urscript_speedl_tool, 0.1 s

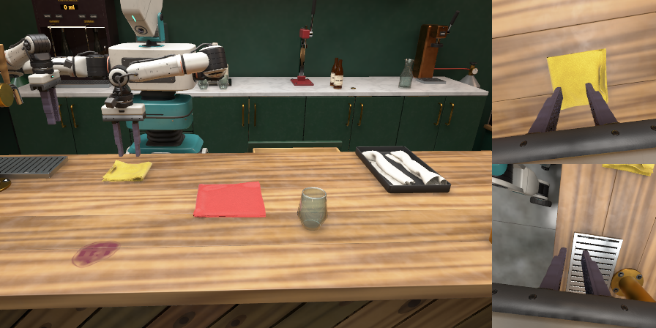R -689 382 1253, 0 100 0, 4 0 -100, 30. L -396 466 1148, 0 100 0, -100 0 -4, 46. Base. Camera 1463, 0 40 91, 100 -1 0

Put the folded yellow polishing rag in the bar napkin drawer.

speedl(in_tool([0.000, 0.000, 0.000, 0.00, 0.00, 0.00]), a=5) # right
rq_move(195) # right
speedl(in_tool([0.009, -0.110, 0.051, 0.00, 0.00, 0.00]), a=5) # left
rq_move(164) # left
set_base([0.000, 0.000, 0.00])
